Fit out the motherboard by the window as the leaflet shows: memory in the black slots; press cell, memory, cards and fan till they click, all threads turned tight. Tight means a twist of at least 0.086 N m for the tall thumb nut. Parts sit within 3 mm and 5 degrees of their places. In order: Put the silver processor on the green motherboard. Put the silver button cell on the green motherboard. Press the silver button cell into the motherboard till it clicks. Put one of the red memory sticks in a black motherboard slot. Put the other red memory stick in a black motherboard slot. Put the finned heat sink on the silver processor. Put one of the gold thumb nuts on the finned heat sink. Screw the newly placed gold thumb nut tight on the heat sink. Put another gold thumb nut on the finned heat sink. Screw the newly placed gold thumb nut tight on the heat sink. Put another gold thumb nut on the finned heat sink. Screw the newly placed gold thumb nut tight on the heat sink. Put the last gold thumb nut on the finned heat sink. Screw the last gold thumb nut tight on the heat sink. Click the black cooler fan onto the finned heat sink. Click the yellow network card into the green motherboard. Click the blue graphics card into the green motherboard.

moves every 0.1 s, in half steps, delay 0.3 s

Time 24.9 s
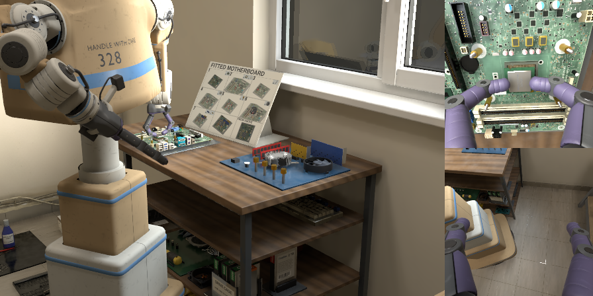C517 R456581518548565559570512430126t500426646i500574647e367529488 L437653782499600499420499440023t500521630i500482630e445594717

L498508499
L499504502
hold
Lt500496497i500504499
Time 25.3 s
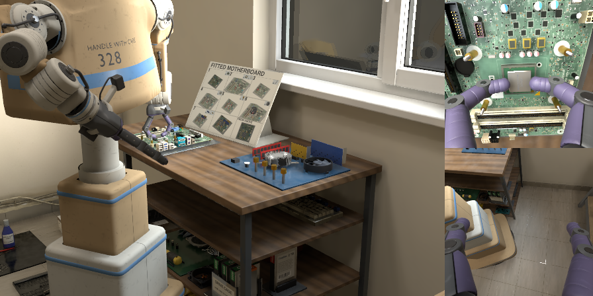C517 R456581518548565559570512430126t500426646i500574647e367529488 L437655782500600499420499440023t500521630i500482631e445594717

hold
Lt500497498i500503499
Lt500499500i500501500
Lt500501501i500499500
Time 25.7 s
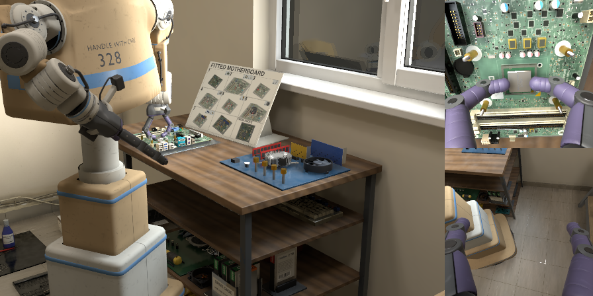C517 R456582518548565559570512430126t500426646i500574647e367529488 L437655782500600499420499440023t500521630i500482630e445594717

Lt500503500i500497500
Lt500503500
hold
hold
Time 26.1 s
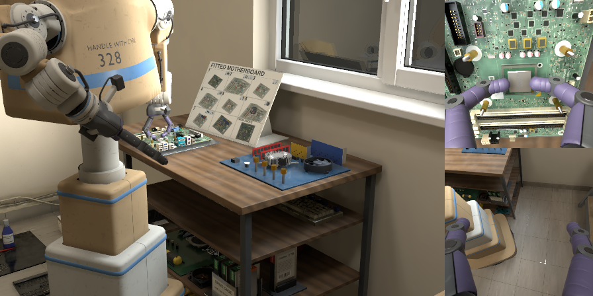C517 R456582518548565559570512430126t500426646i500574647e367529488 L437655782500600499420499440025t500522630i500481630e445594717

Li500499500
L500496500i500499500
L500488500i500499500
L500478500t500499500i500499500
L499470502
L499468502
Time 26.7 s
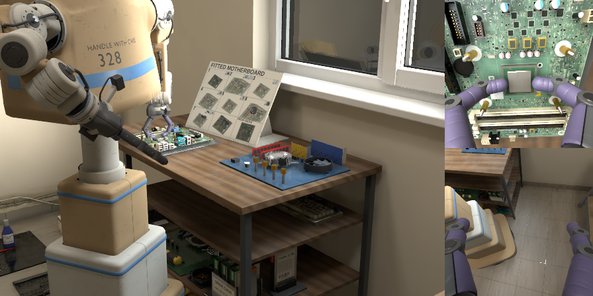C517 R456581518548565559570512430126t500426646i500574647e367529488 L437655782500600499420499440029t500524630i500479630e445594717

L500478500
L498490499
hold
hold
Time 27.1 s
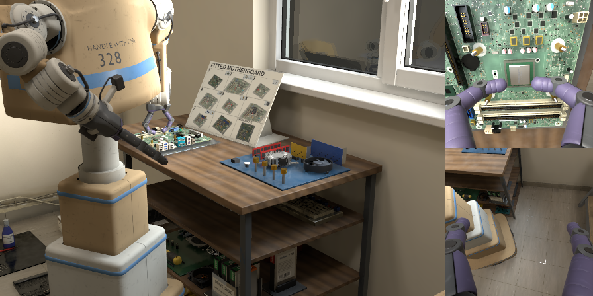C517 R456581518548565559570512430126t500426646i500574647e367529488 L437649782500600499420499440029t500523630i500478630e444594717

L499500502
R499492502
R499484502e500486500 L500500500e504486501
R500474500e500476500 Le506474500
R500468500e500468500 Le508466500
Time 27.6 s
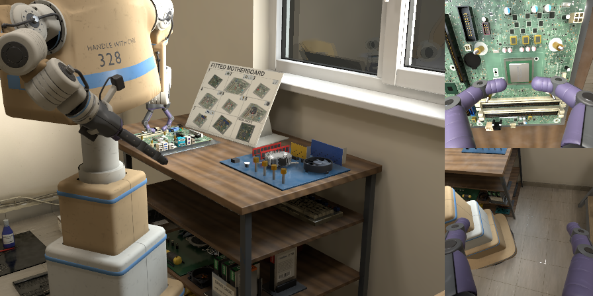C517 R456581519548565559570512430126t500426646i500574647e367529488 L437649782500600499420499440029t500523630i500478630e444594717

R498466501e500468500 Le508466500
R498462501e500466500 Le508464500
R498464499e500466500 Le508464500
R500470500e500472500 Le506468502
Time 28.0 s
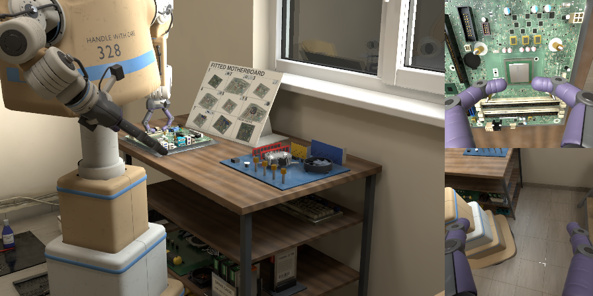C517 R456575518548565559570512430126t500426646i500574647e367523488 L437649782500600498420499440029t500523630i500478630e445588717

R500474500e500478500 Le506476502
R499484502e500486500 L499496502
L499496502
hold
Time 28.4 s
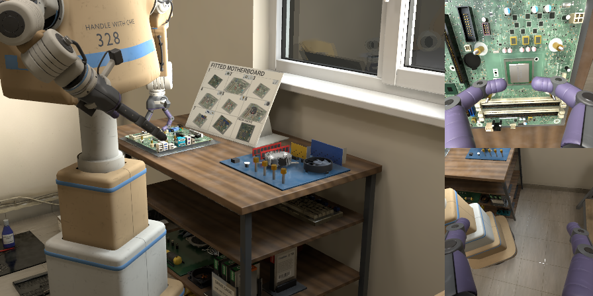C517 R456569518548565559570512430126t500426646i500574647e367517488 L437649782500600498420499440029t500523630i500478630e447581718

hold
hold
L507488491502496501500t500499500i500501500
L518478482506492502500t500497499i500504499
L534470468508488500500t500497500i500503500
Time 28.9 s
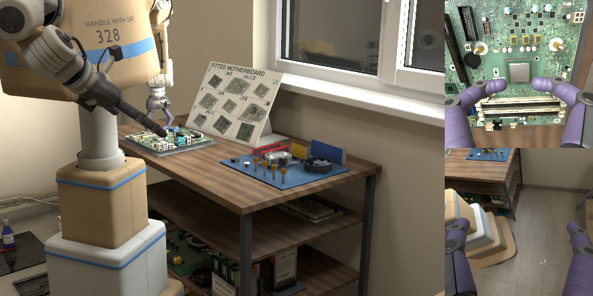C517 R456568518548565559570512430126t500426646i500574647e367516488 L437649782500600499420499440029t500523630i500478630e447580718

L547466457509484498500t500498499i500502499
L564466443509480496500t500499501i500500501
L574472436509478496500t500500499i500502500
L583480428508474494500t500501500i500500501
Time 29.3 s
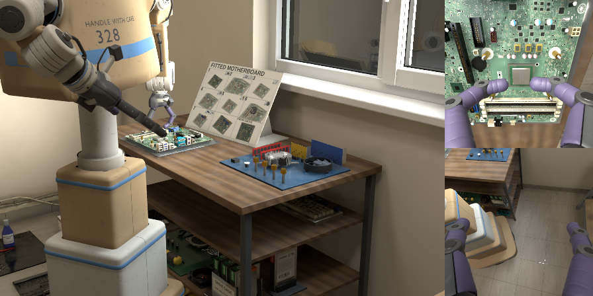C517 R456568519548565559570512430126t500426646i500574647e367516488 L442644777499600503424502435023t500521630i500481630e447584707

L581486425505472491500t500500501
L581492425501472488500t500500501
L581496427499472487500
L581498427499470489500
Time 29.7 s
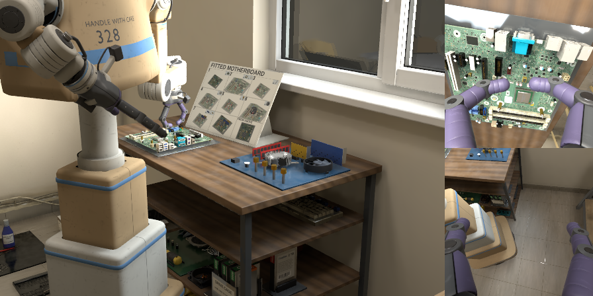C517 R456568518548565559570512430126t500426646i500574647e367516488 L458639763501599511437509423023t500521629i500481630e443588693

L583498426497468489500
L583498428495470488500
L583500426494470490500
L581502425492470492500
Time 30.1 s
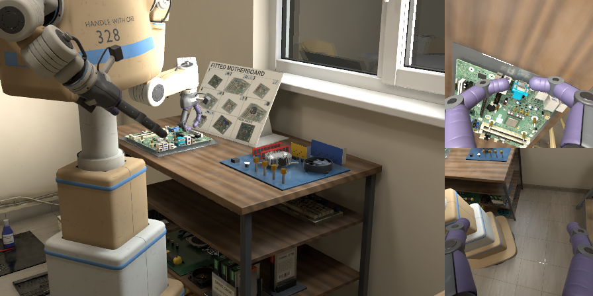C517 R456568518548565559570512430126t500426646i500574647e367516488 L475638748505599512455513412023t500521630i500481631e438587686

L579504427491472493500
L581506425491474495500
L578510429490476499500
L578518429489478503500
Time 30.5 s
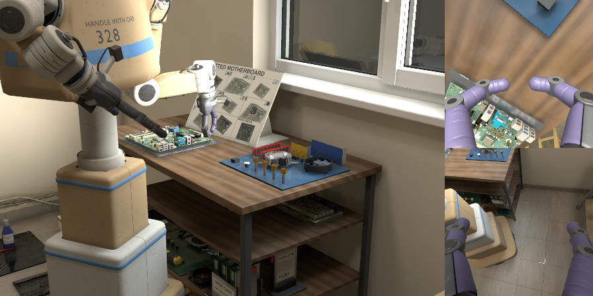C517 R456568518548565559570512430126t500426646i500574647e367516488 L492639732509599510476512404023t500520630i500481631e436587690

L575526432488480505500
L567532440490482507500
L553536453491486510500
R497496503 L533536472494490507500
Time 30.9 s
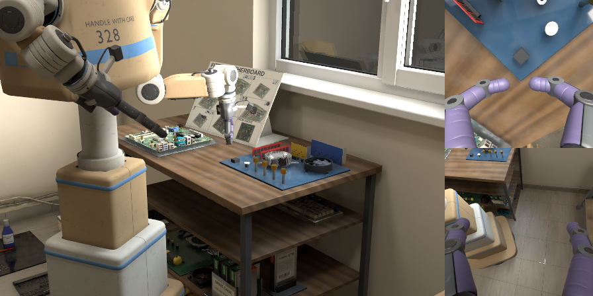C517 R456568518548565559570512430126t500426646i500574647e367516488 L507641718507600506491507401023t500520630i500481631e443587695

L514530487
L503516497498500499500
L498504499
hold
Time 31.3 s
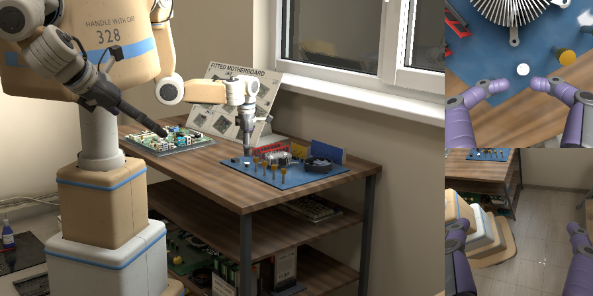C517 R456568518548565559570512430126t500426646i500574647e367515488 L519650707500600501502501400023t500520630i500481631e458587688

hold
L499508504
L497518503500498500500
L498520501
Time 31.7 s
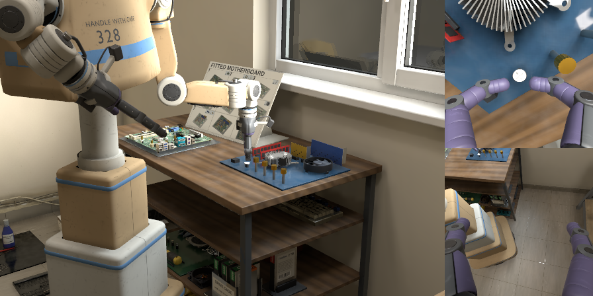C517 R456568518548565559570512430126t500426646i500574647e367515488 L519652706500600500502500400023t500520630i500481631e459587687

L498516501
L498510501
hold
hold
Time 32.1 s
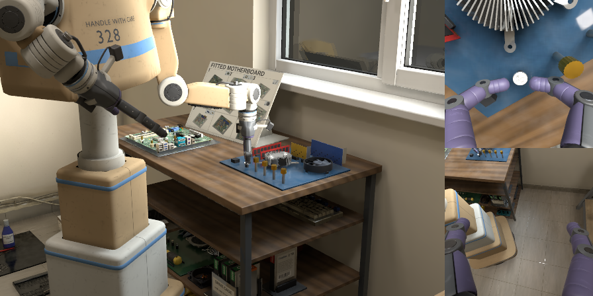C517 R456568518548565559570512430126t500426646i500574647e367515488 L518655706500600500503500400023t500520630i500481631e460587684

L499498502
Lt500495500i500505500
hold
Lt500495500i500505500
Lt500497500i500505500
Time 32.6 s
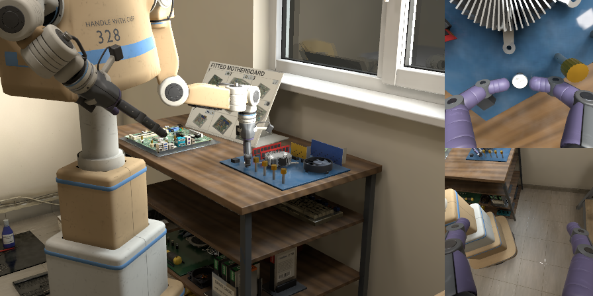C517 R456568518548565559570512430126t500426646i500574647e367515488 L518656706500600500503500400023t500520630i500481631e460587684

Lt500501499i500502499
Lt500499498i500505497
hold
Lt500496498i500506497
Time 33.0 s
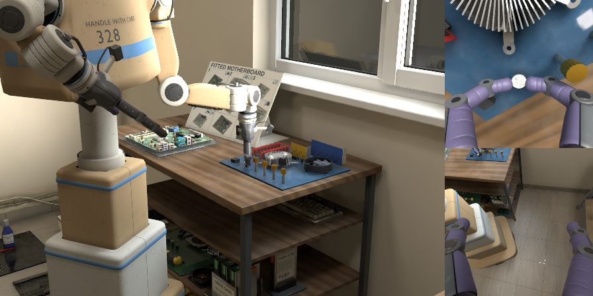C517 R456568518548565559570512430126t500426646i500574647e367515488 L518656706500600500503500400014t500516631i500485632e460587684

hold
L499492502
L499484502
L499480502
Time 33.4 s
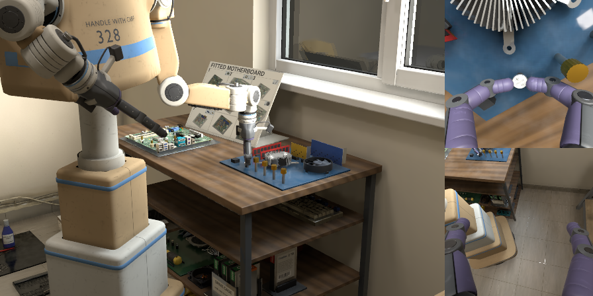C517 R456568518548565559570512430126t500426646i500574647e367515488 L518656706500600500503500400014t500517630i500486630e460587684

L499478504
L499470502
L498468501
L499478502
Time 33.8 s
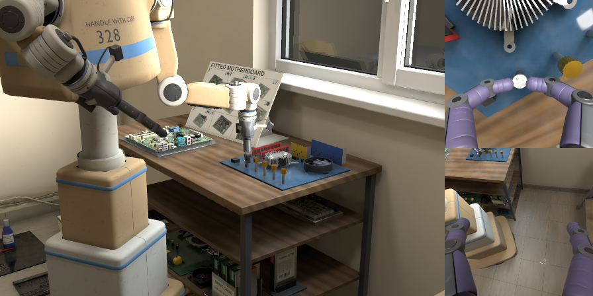C517 R456568518548565559570512430126t500426646i500574647e367515488 L518653706500600500503500400014t500517630i500486630e459587687

hold
hold
L499498502
L499498504
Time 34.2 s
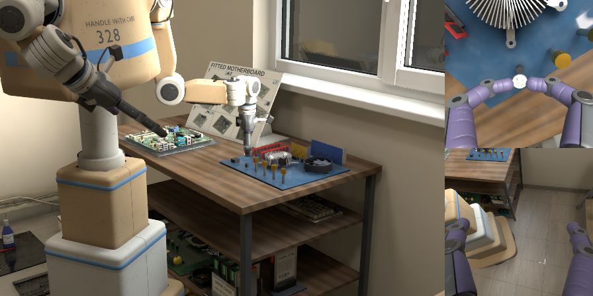C517 R456568518548565559570512430126t500426646i500574647e367515488 L518648706500600500503500400014t500517630i500486630e457587691

L496494515502498499500
L492490529507496496500
L486486548513494491500
L480484563518490488500
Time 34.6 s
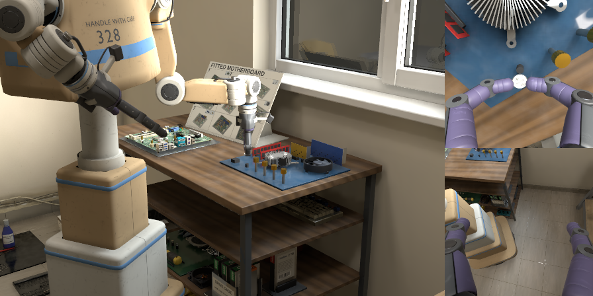C517 R456568518548565559570512430126t500426646i500574647e367515488 L518648708500600501503501400014t500517630i500486630e457587691

L471484579518486488500
L463486593518482486500
L458490596516478488500
L454492597515476490500
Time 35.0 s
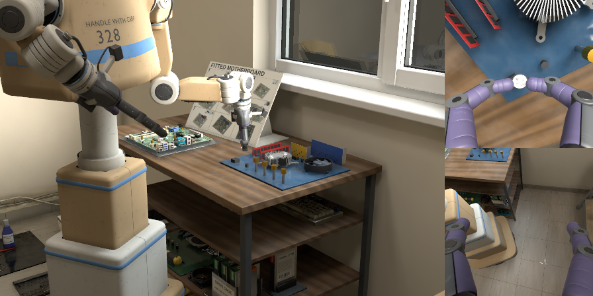C517 R456568518548565559570512430126t500426646i500574647e367515488 L515645720507599512511511401014t500517630i500486630e451587695

L450496596511472491500
L447500593507470490500
L441502591505468491500
L435502590502466494500
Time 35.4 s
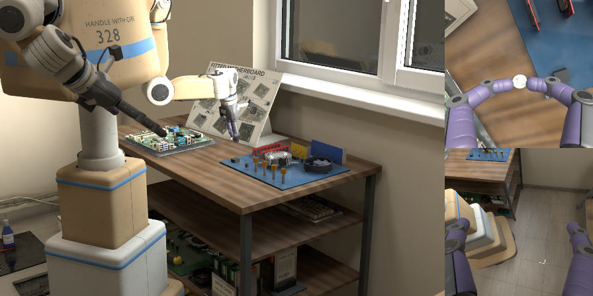C517 R456568518548565559570512430126t500426646i500574647e367515488 L506643741512597523529519406014t500517630i500486630e448588690

L431502589499466496500
L430502584497466497500
L428502579492466498500
L424502578490468499500
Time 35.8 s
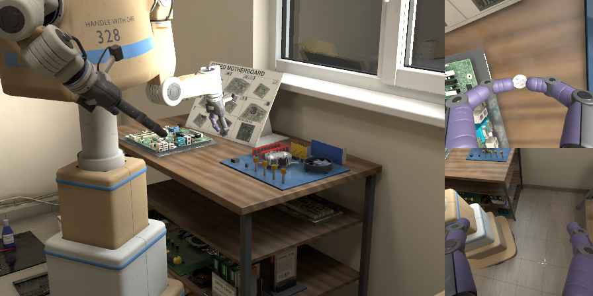C517 R456568518548565559570512430126t500426646i500574647e367515488 L494643757512596526549518414014t500517630i500486630e454588686

L421504573487470501500
L416508568485474502500
L412512562481480503500
L410514554477486506500
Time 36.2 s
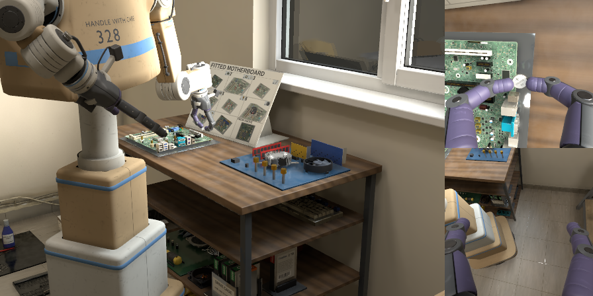C517 R456568518548565559570512430126t500426646i500574647e367515488 L477644775507597522569511429014t500517630i500486630e460586699

L418518541477490508500
L432524527479494507500
L459528513486498504500
L482526503493500502500
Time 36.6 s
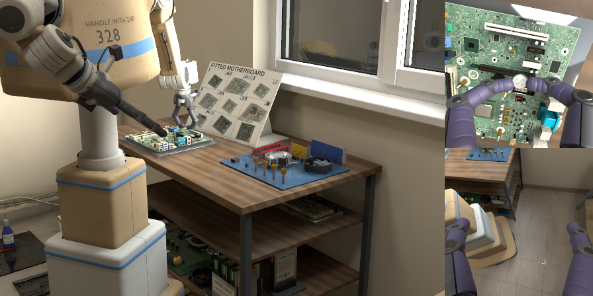C517 R456568519548565559570512430126t500426646i500574647e367516488 L459648786502600507577503436014t500517630i500486630e457580718

L496516499
hold
hold
R498498499
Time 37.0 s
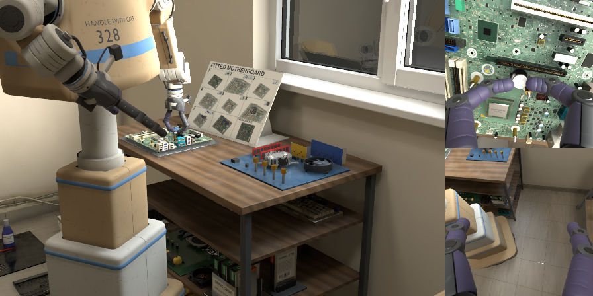C517 R456568519548565559570512430126t500426646i500574647e367516488 L453653788500600499578500437014t500517630i500486630e456576725

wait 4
L498504501
L496508501
L498508501
L498506501
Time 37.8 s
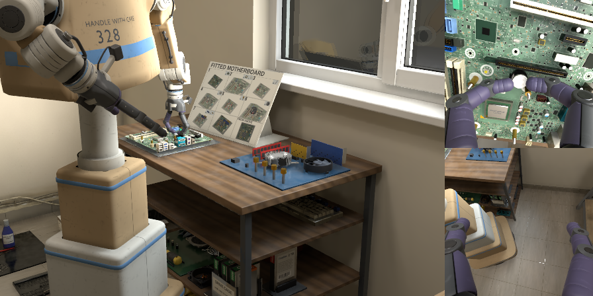C517 R456568518548565559570512430126t500426646i500574647e367516488 L453654788500600500578500437014t500517630i500486630e456576725

hold
L498500499
hold
hold
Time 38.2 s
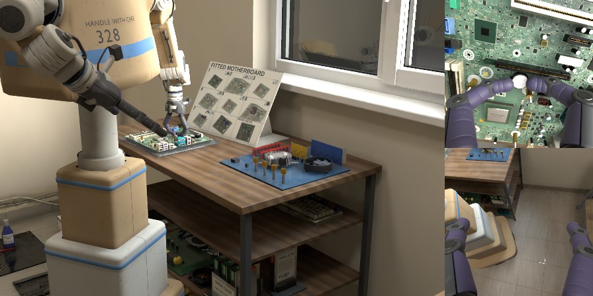C517 R456568518548565559570512430126t500426646i500574647e367516488 L453656788500600500578500437014t500517630i500486630e456575726

hold
hold
L498500499
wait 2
Lt500498499i500503499
Lt500500501i500501500
Lt500502500i500498500
Lt500503500i500497500
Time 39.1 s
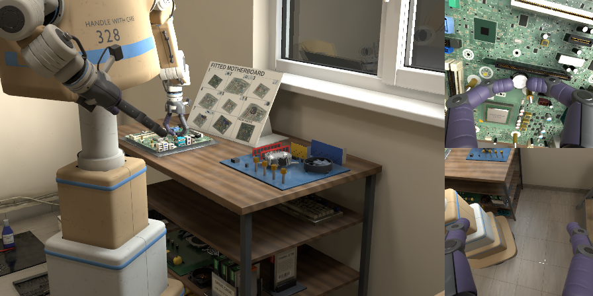C517 R456568518548565559570512430126t500426646i500574647e367516488 L453656788500600500578500437014t500517630i500486630e456575725

hold
L500500500
hold
Lt500502500i500499500
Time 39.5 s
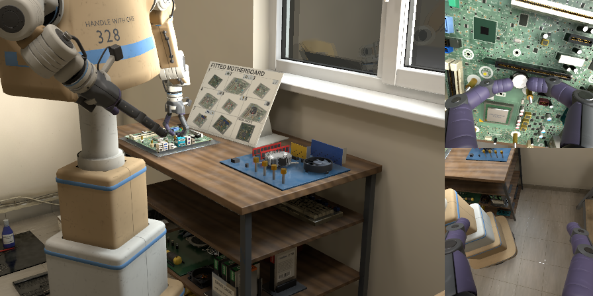C517 R456568518548565559570512430126t500426646i500574647e367516488 L453656788500600500578500437017t500518630i500485630e456575725

L500494500t500502501
L500482500i500499501
L498468501t500499500i500498500
L498456501i500499500
L500454500
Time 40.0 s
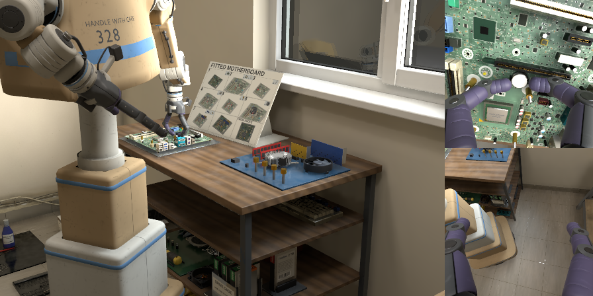C517 R456568519548565559570512430126t500426646i500574647e367516488 L453654788500600500578500437021t500521630i500483630e456576725

L501458498t500499500
L501470498
L500484500
hold
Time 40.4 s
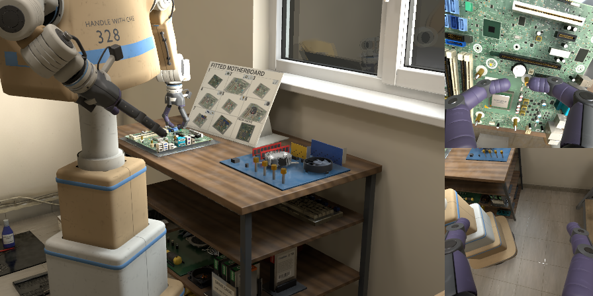C517 R456568518548565559570512430126t500426646i500574647e367516488 L453646788500600500578500437020t500519630i500482630e454577723

hold
hold
Lt500497502i500501502
Lt500485508i500503511
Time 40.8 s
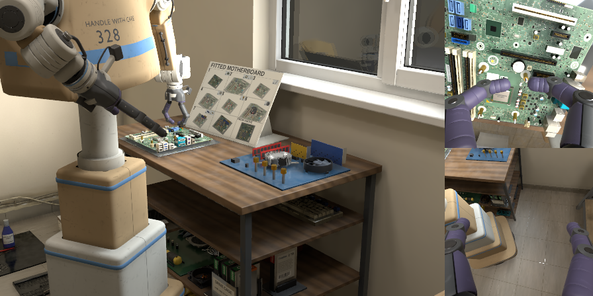C517 R456568518548565559570512430126t500426646i500574647e367516488 L453644788500600500578500437020t500519630i500482630e454577723

Lt500467509i500506520
Lt500455502i500506521
Lt500457492i500507512
hold
Li500514499
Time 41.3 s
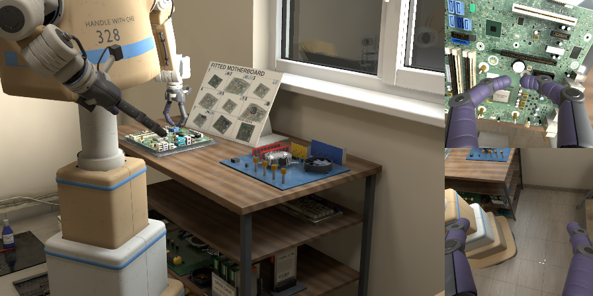C517 R456568518548565559570512430126t500426646i500574647e367516488 L453644788500600500578500437000t500496640i500483647e454577723

Lt500491493i500511500
Lt500496494i500524492
Lt500510500i500526475
Lt500518501i500523458
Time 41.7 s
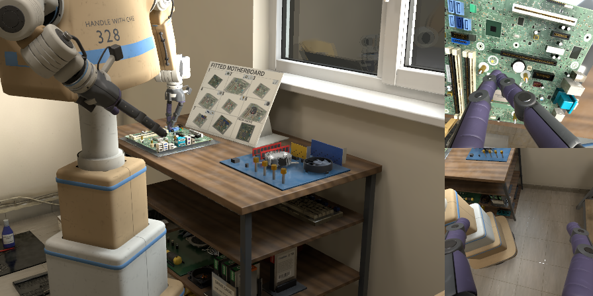C517 R456568518548565559570512430126t500426646i500574647e367516488 L453644788500600500578500437000t500476643i500467657e454577723

Lt500520502i500514457
Lt500518504i500515466
Lt500508501i500501487
Lt500503501i500498497
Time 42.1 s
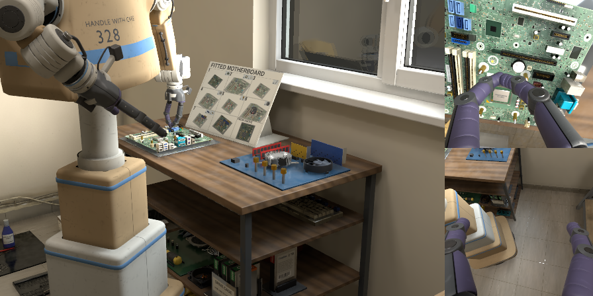C517 R456568518548565559570512430126t500426646i500574647e367516488 L453644788500600500578500437000t500483640i500474644e454577723

Lt500500501i500499497
L498506499
L498520499i500501498
L498528499t500500501
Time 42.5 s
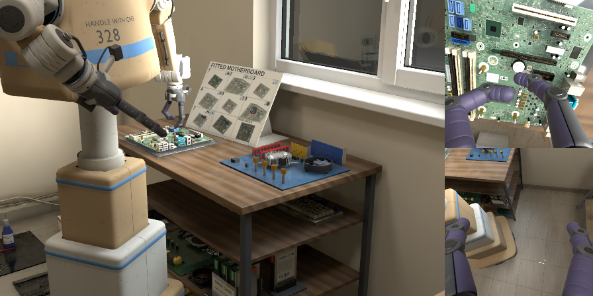C517 R456568518548565559570512430126t500426646i500574647e367516488 L453644788500600500578500437000t500502645i500487612e454577723

L499526502t500500501
L499518502
L499512502t500499500i500501499
L498508499
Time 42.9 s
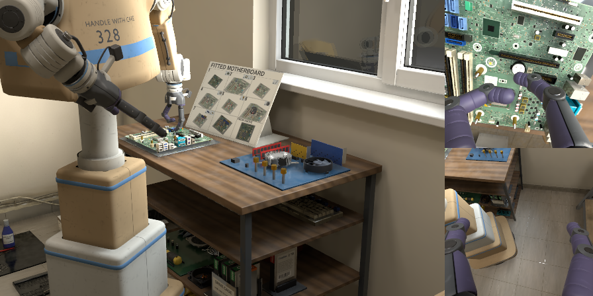C517 R456568518548565559570512430126t500426646i500574647e367516488 L453648787500600500578500437000t500501646i500488609e455577723

L498506499
L498508499
L498510499
Lt500500501
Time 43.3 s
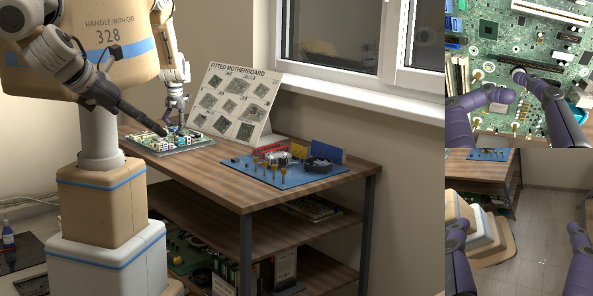C517 R456568518548565559570512430126t500426646i500574647e367516488 L453651788500600500578500437000t500500646i500488608e456576724

hold
L496500501t500501502
L495484503
L498468501
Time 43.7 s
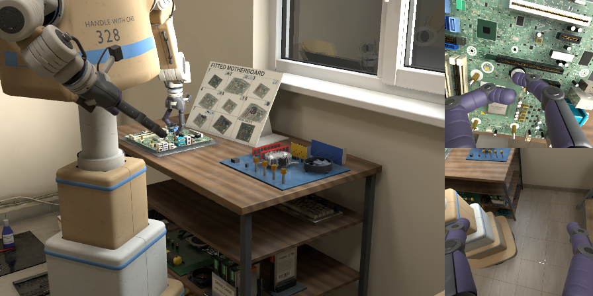C517 R456568518548565559570512430126t500426646i500574647e367516488 L453651787500600500578500437000t500499645i500489608e456576724

L500456500
L498464499
L498482499t500500499
hold
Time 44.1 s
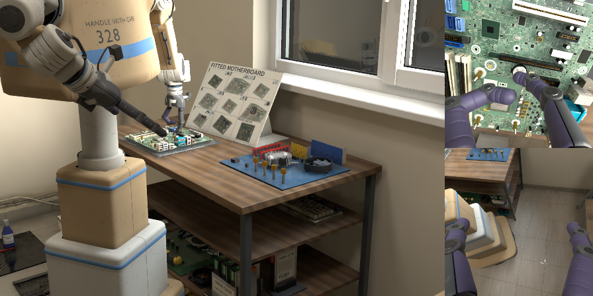C517 R456568519548565559570512430126t500426646i500574647e367516488 L453648788500600500578500437000t500500647i500489608e455577723

hold
hold
Lt500504502i500499504
Lt500521506i500491521
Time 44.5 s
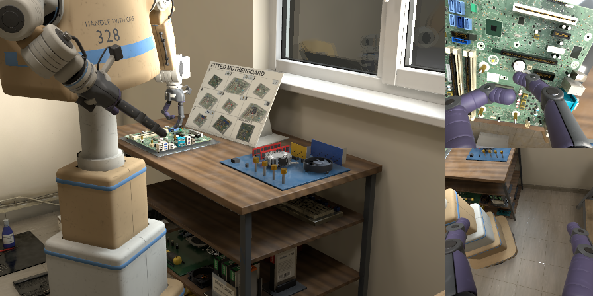C517 R456568518548565559570512430126t500426646i500574647e367516488 L453644788500600500578500437000t500500646i500489608e454577723

Lt500548507i500467537
Lt500557501i500451532
Lt500551493i500449515
Li500468502
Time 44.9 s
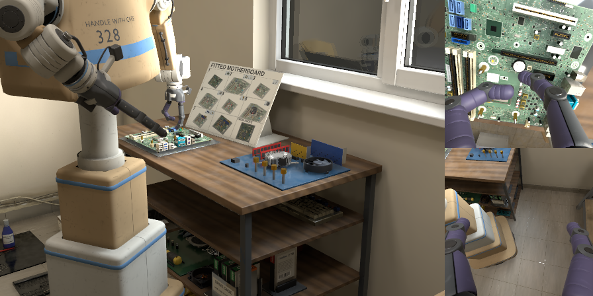C517 R456568518548565559570512430126t500426646i500574647e367516488 L453644788500600500578500437029t500523653i500478631e454577723

Li500484498
Li500495499
hold
hold
